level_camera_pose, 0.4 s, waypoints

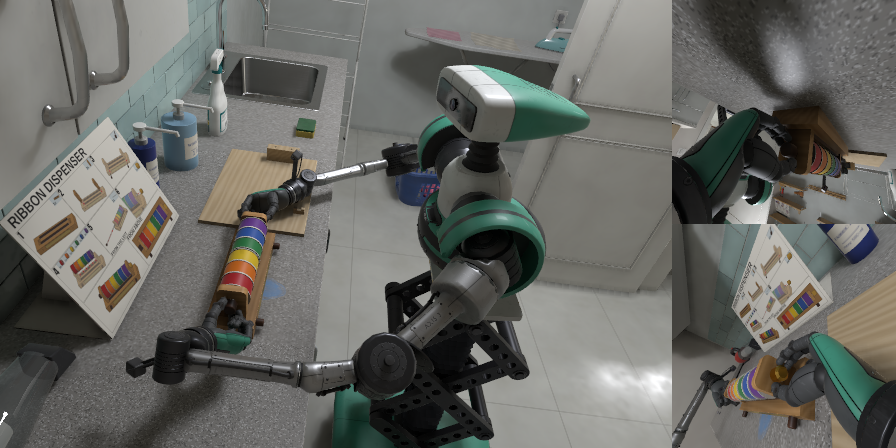R -104 741 1000, -4 0 -100, -99 12 4, 27, tips 15 26 124, 24 68 126, 7 68 126, -10 40 66, -21 39 60. L -118 739 684, 4 0 100, -57 -82 2, 26, tips 15 -26 125, 23 -67 126, 7 -67 125, -10 -40 66, -21 -39 60. Base. Camera 1725, 8 59 80, 99 -13 0
R474685500496500400401512504027t500500500i500500500m500500500r500500500l500500500 L471685421504500600443418502026t500500500i500500500m500500500r500500500l500500500 B500500500

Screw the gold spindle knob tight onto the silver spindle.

R474685500496500400401512504006t500505500i500493500m500494500 L471685421504500600444417503004t500494500i500507500m500505500
